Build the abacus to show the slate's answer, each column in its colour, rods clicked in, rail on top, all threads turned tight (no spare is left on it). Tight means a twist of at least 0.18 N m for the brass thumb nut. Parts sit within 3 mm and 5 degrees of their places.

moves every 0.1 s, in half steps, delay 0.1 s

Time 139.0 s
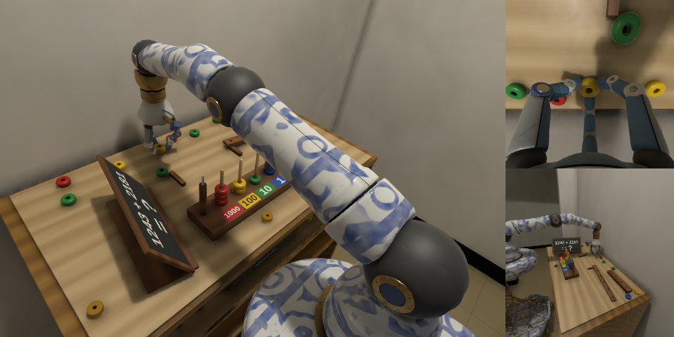C540 R448628425498600502403499474026t500478646i518510646m482510646e500556362

R564422456500498500500
R585428439e544356436
R598436430498498498500
R603444427
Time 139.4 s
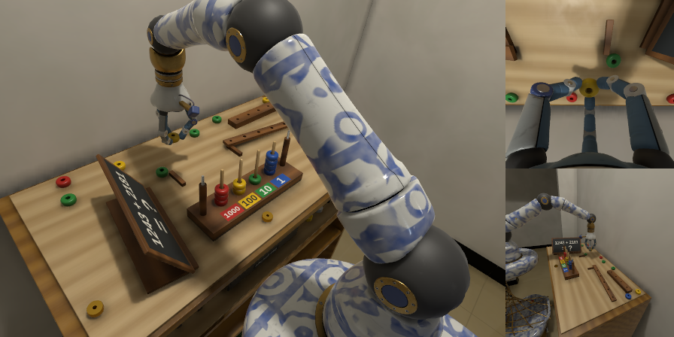C540 R462615414498600503404498473026t500478646i518510646m482510646e507532353

R607452426497498496500
R609458426
R607462424
R604470429497498496500
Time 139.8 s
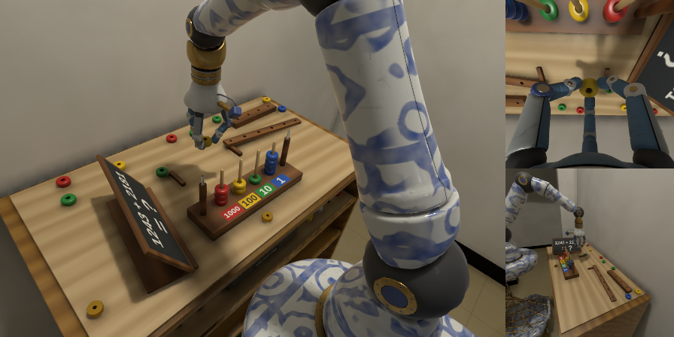C540 R485605398498600502404499471026t500478646i518510646m482510646e522510337

R591478438
R566488455
R541496471
R519500486
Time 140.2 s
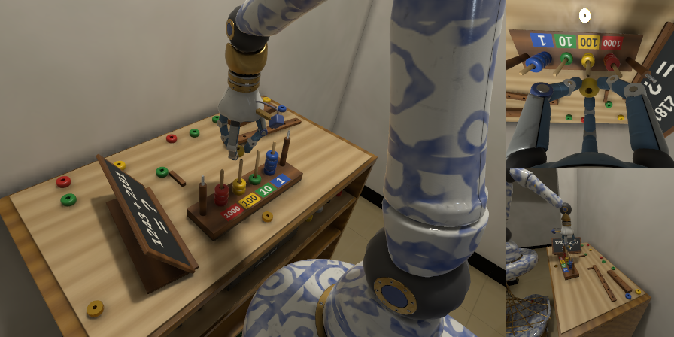C540 R503601385499600501404499471026t500478646i518510646m482510646e538499324

R507500496
hold
hold
hold
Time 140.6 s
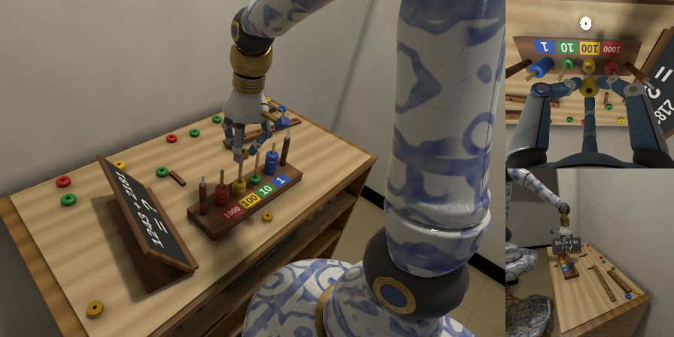C540 R504602385499600501404500471026t500478646i518510646m482510646e538499323

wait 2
R500504500
R500510502
R500516502
R500520500
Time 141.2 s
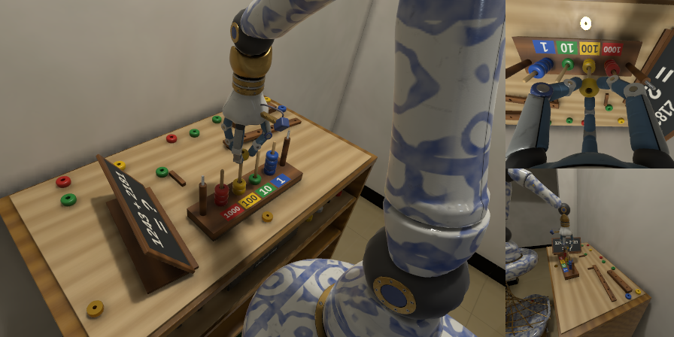C540 R504603385499600501404500471026t500478646i518510646m482510646e537499325

R500526500
R500534500
R502540500
R500540500
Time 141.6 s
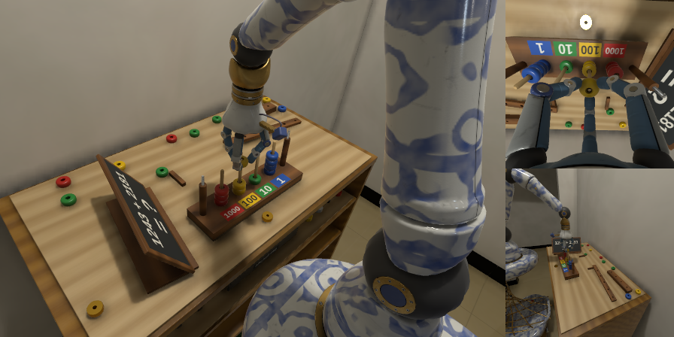C540 R504610385500600501404500471026t500478646i518510646m482510646e535501328

R500540500
R500540498m512494495
R500532498
R500520500
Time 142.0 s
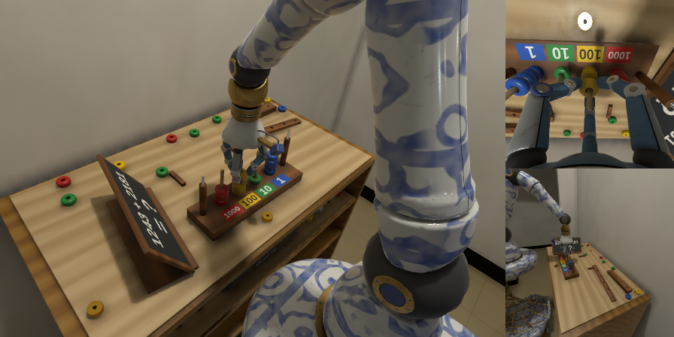C540 R504619385500600500404500471026t500478646i518510646m482510646e532503331

R502510500
hold
hold
hold
